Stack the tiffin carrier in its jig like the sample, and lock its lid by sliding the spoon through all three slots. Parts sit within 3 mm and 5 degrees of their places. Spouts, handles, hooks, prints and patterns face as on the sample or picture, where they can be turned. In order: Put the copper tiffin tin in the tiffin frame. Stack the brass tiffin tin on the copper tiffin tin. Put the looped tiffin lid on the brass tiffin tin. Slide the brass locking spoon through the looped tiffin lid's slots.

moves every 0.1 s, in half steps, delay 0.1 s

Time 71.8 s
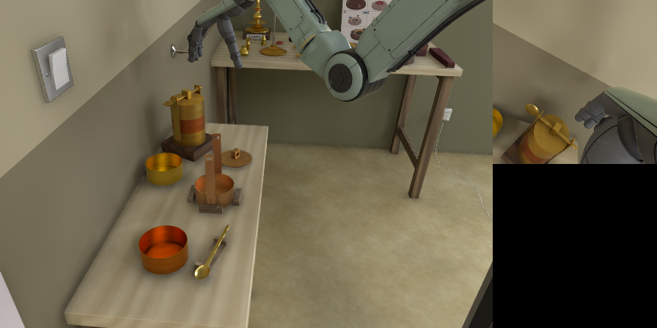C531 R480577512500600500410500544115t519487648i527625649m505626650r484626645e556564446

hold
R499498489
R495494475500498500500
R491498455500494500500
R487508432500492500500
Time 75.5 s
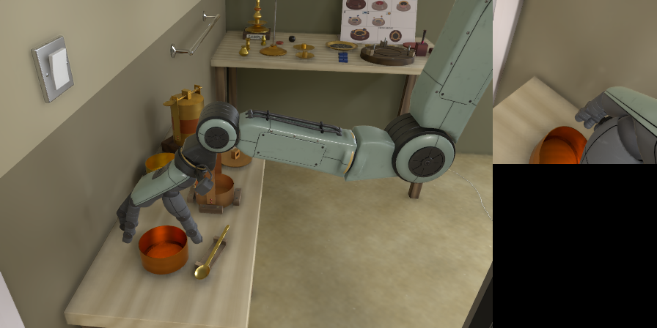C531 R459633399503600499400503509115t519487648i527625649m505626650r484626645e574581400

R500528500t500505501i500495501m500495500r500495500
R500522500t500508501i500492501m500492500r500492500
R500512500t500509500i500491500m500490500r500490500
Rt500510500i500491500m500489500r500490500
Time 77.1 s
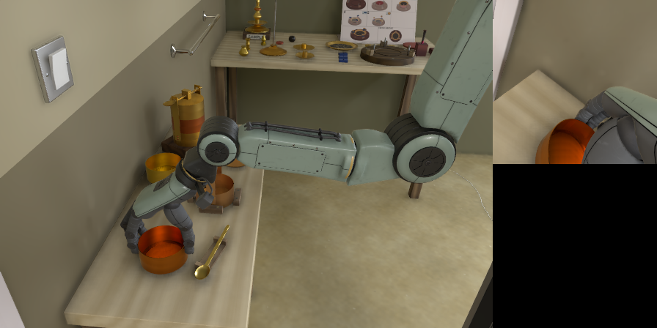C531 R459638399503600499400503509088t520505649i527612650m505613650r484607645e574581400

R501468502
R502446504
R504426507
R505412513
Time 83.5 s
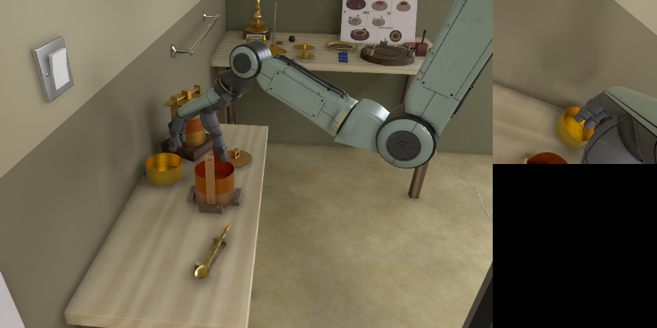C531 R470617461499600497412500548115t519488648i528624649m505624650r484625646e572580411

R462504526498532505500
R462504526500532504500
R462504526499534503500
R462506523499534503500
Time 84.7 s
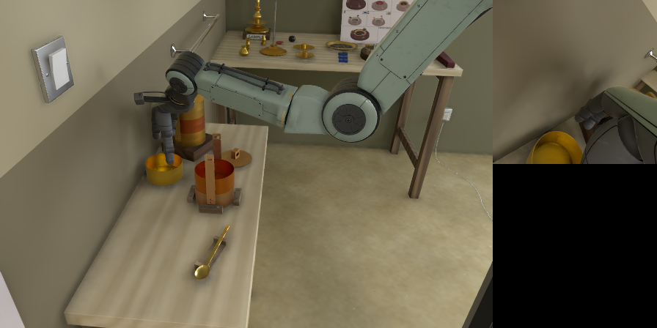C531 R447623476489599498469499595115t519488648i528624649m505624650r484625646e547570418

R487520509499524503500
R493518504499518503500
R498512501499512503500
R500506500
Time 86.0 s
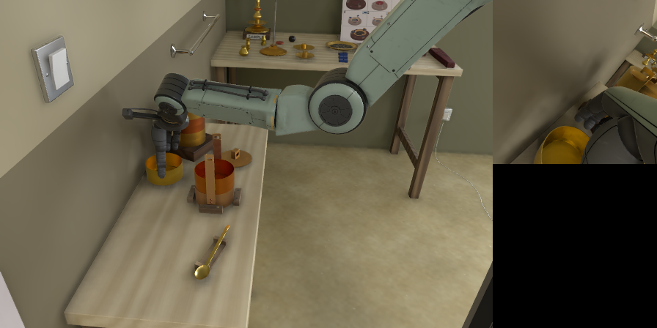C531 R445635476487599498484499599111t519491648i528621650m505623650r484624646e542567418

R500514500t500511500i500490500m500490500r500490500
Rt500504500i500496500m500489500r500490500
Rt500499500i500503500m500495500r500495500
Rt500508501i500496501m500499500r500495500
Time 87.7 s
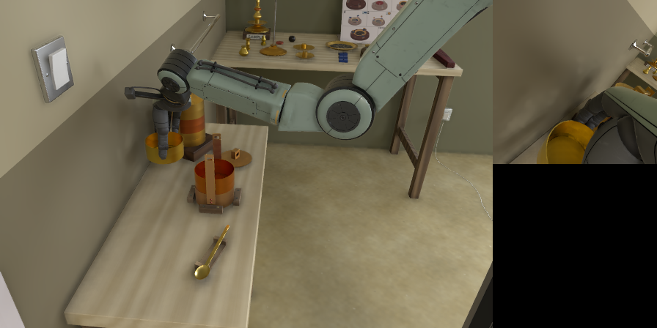C531 R449615474486599498474499597088t520505649i528612650m505614650r484608645e548571417

R536424478499468498500t500540495i499474500
R538438477499466498500
R538452477500464500500
R538464477500464500500
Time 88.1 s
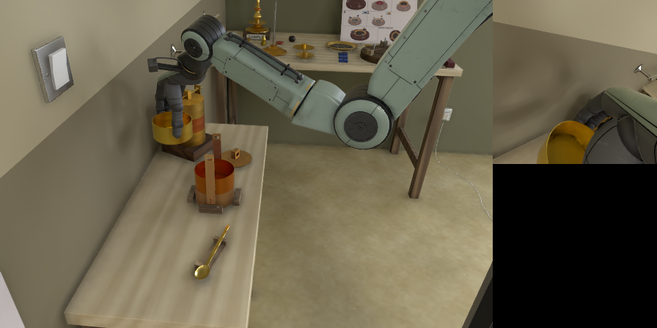C531 R457601469488599495450499587089t519505649i528611650m505614650r484608645e557575415

R538468477500464500500
R537474475499464498500
R538480477499466498500
R538482477500466500500
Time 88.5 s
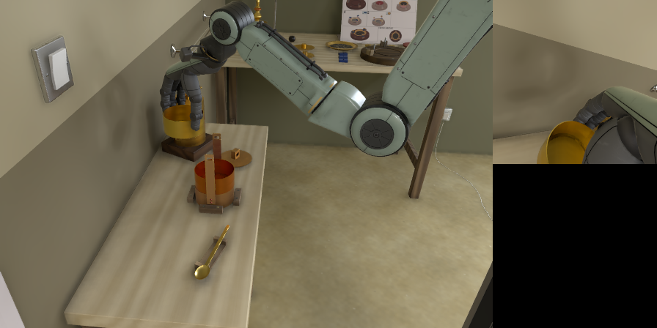C531 R465596464490599492429499570089t519505649i528611650m505614650r484608645e564577415

R536484478498466501500
R534486479497466499500
R532488480499466498500
R532490480500468500500
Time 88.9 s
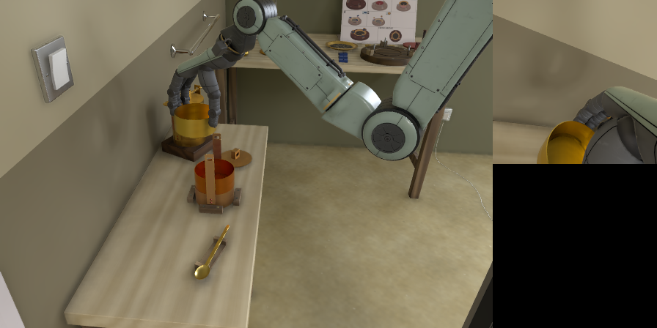C531 R473593459492599489413499549089t519505649i528611650m505614650r484608645e570579414

R531494481500468500500
R529498482499468498500
R527500483499468498500
R522508486499470498500
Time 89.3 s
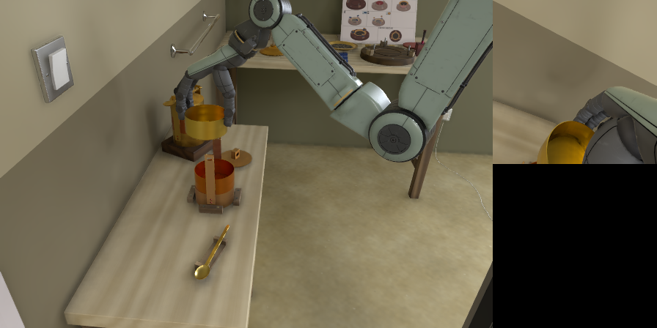C531 R480592454496599488403499526089t519505649i528611650m505614650r484608645e573580414

R517514489498474501500
R511516491498480501500r500494500
R505514497500488500500
R502510499
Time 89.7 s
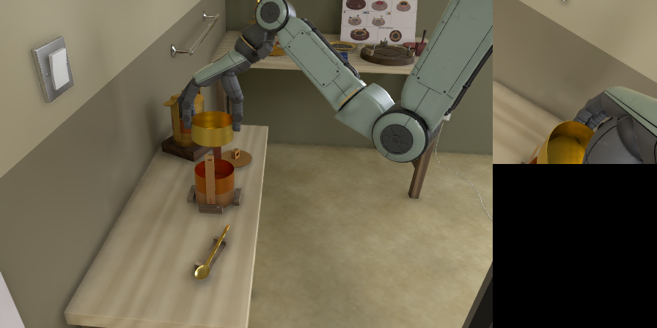C531 R482596452497599487401498510089t519505649i528611650m505613650r484606645e574580414

R500502500499498498500t502541495r500498500
hold
hold
R500504500502502499500
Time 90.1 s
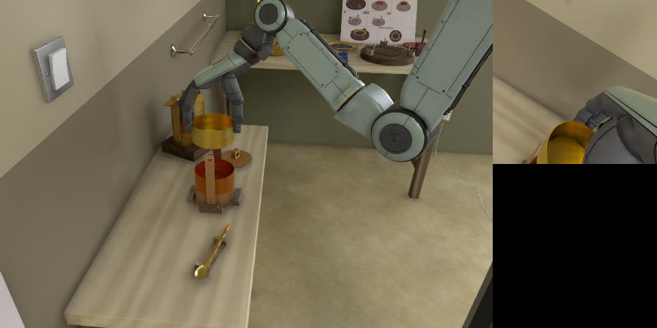C531 R482596453498599487400499509089t519505649i528611650m505613650r484606645e574580415

R497510499
R499516498502502499500
R500522500
R500532500
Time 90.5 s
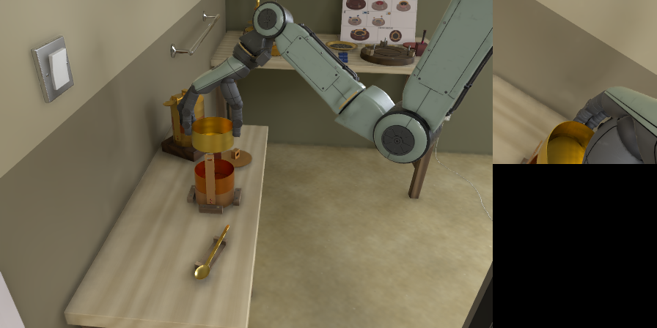C531 R482600452499599488401500510089t519505649i528611650m505613650r484606645e575580413

R500542500
R502552499
R502554499501500502500
R500544500
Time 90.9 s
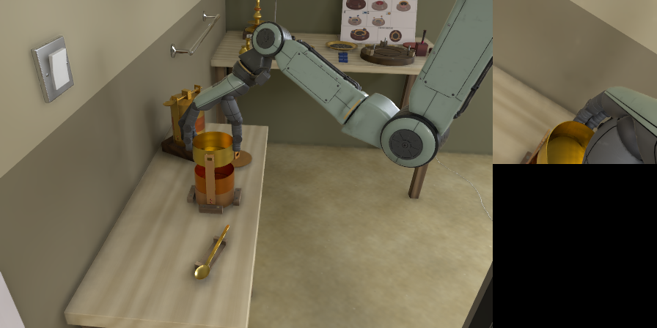C531 R482611452498599488401500510089t519505649i528611650m505613650r484606645e578581411

R500532500
R501520502
R501512502
R500504500
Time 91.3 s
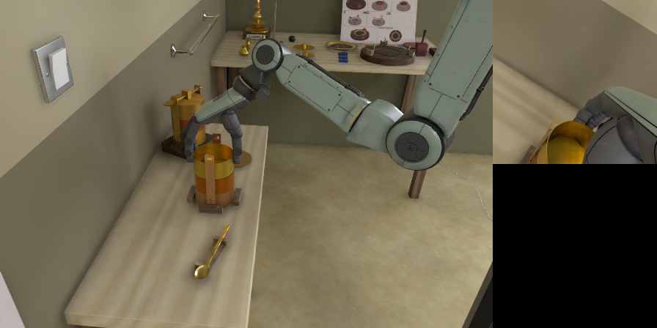C531 R482617453498599488401499510089t519505649i528611650m505613650r484606645e580581410

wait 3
Rt501539496i499475500
R500502500t500519500i499488501m500493500r500499500
Rt501500500i500501500m500500501r500501500
Rt500499500m500501500
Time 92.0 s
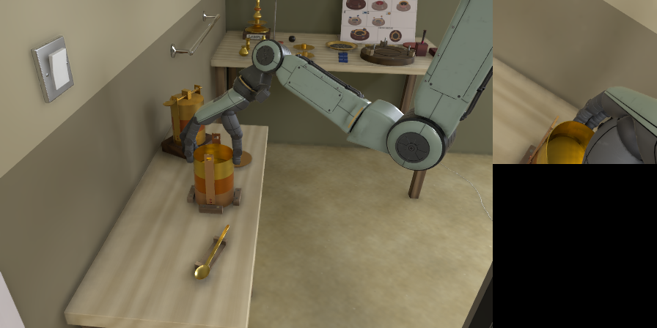C531 R482617452498599488401499510091t520503649i528612650m505614650r484607645e580581410

Rr500501500
Rt499500500i500501500m500501499r500501500
Rm500502500r500502500
Rt500495500i500505500m500505500r500506500
Rt500489500i500508500m500507500r500512500
Rt500491500r500511500
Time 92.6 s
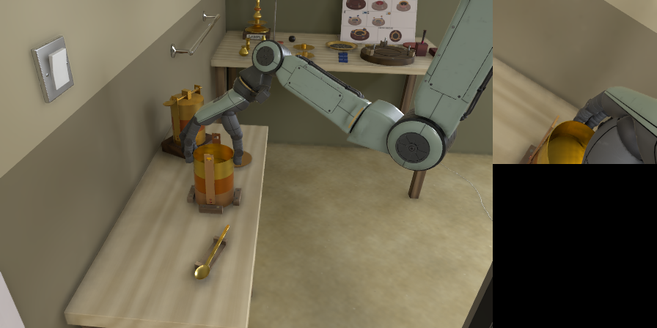C531 R482617452498599488401499510100t519498649i528617650m505619650r484612646e580581410

R500500500i499501500m501501500
hold
Ri500499500
Rm500499500
hold
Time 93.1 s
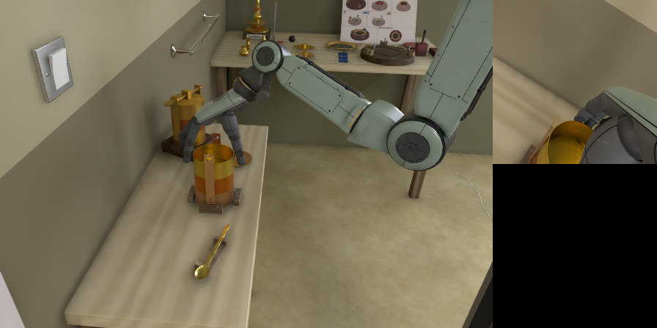C531 R482617452498599488401499510110t519491649i527620650m505621650r483621646e580581410

Ri500501500m500501500r500501500
R500490500t500497499i500504499m500504500r500504500
R500474500
R500456500
R500442500
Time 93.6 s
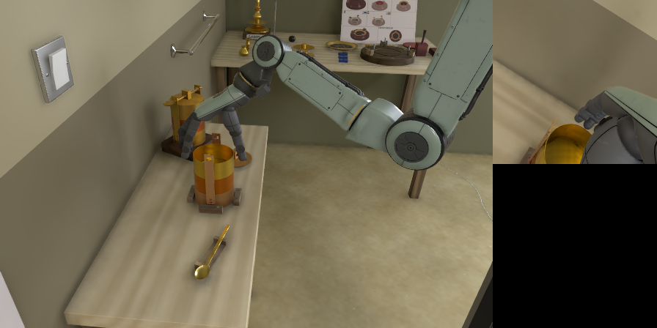C531 R482612452498599488401499510115t519489648i527624649m505624650r483624646e579581411

R500444500
R500460500
R500476500
hold
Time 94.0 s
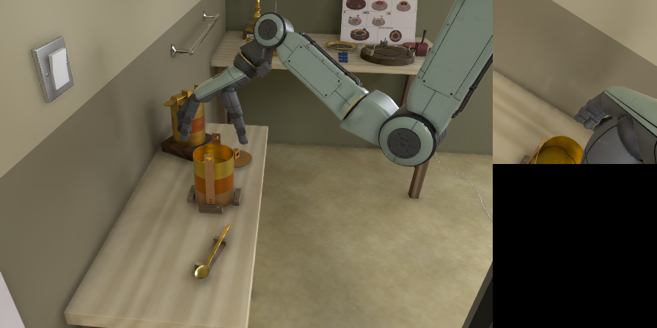C531 R482602452498599488401499510115t519489648i527624649m505624650r483625646e576580413

hold
hold
Ri499500500m500498500
Rt500499500i497501500m500476498r500488501
Ri495501500m500449482r501451491
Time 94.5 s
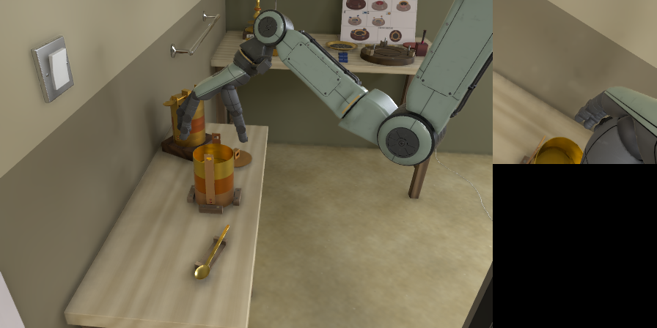C531 R482602452498599488401499510115t519488648i527624649m505622650r483624646e576580413

Ri494500500m502438455r502431464
Ri495500500m502457451r502445442
Rm502482466r502475447
Rt501499500
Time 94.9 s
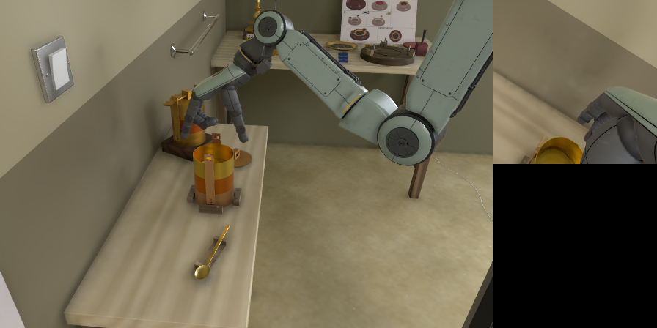C531 R482602452498599488401499510083t519488648i520625648m507555602r486550598e576580413

Rm501498492r501499490
Ri500499500m500499494
R500502504500504500500t500504501i500496501m500500496
R502504512500510500500t500507501i500494501
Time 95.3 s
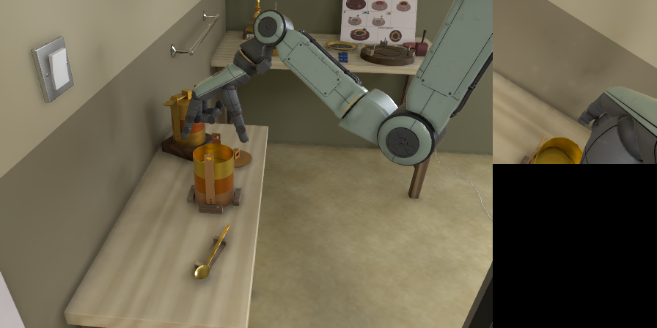C531 R482602453498599488401499511080t520487648i520621650m508552590r487548580e576580413

R506508519501518497500t500510501i500494500
R508512527501524497500t500510500i500494499
R508514532502528499500t499510500
R510514535502532499500t500510500
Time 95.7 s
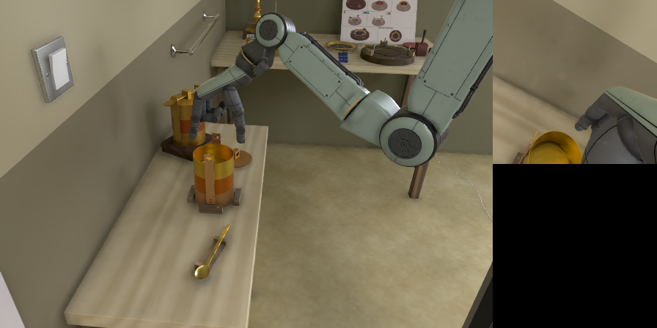C531 R484605458498599489403501526062t520499649i520609652m508552590r487548580e578581412

R510516535504534498500t500510500i500497499
R509516534504536498500t500510495i499493499
R509516534504536498500t500511488i499490495
R508516535504534498500t501510484i500490489
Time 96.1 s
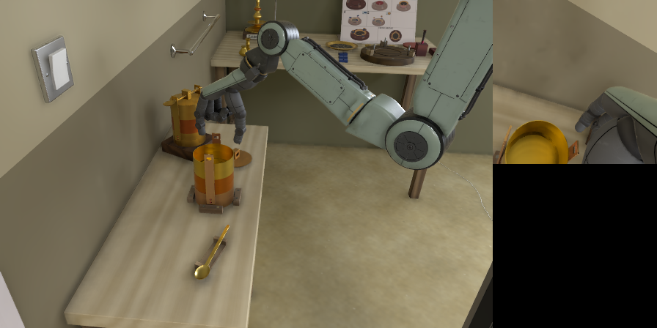C531 R486608466496600491414501551046t520513646i519603650m508552590r487548580e580581410

R507516533503534496500t502506487i502491485
R508516532501534497500t502504491i503492486
R508516532502534499500t501506496i501496492
R509518529504534498500i501496497
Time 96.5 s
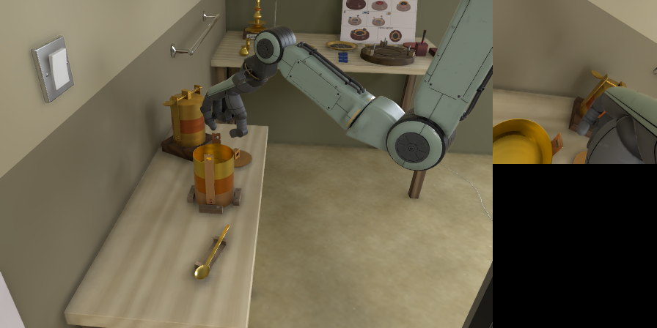C531 R488612473496600493430502572030t522522630i522590632m508552590r487548580e580581410

R509516529504534498500t499499501i500501500
R507516530504534498500t500503500i501495499m500500498r500501498
R507516528503534496500t500497499i500498499m500500501r500500499
R507516528503534496500t501502499m500500501
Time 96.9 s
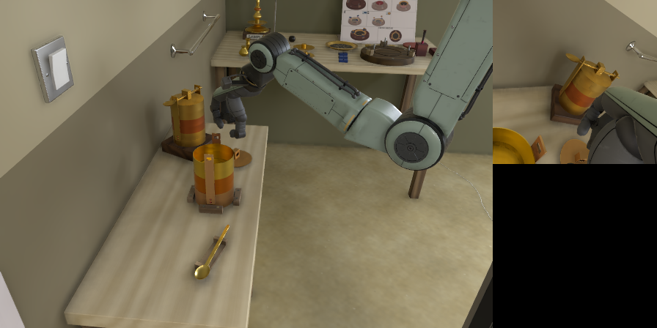C531 R489616480495600496452502588024t522526630i522587630m508553589r487549579e578581411

R508518527504532498500m500500501r500500501
R507520526502532499500
R506518527501532497500
R506518527503532496500
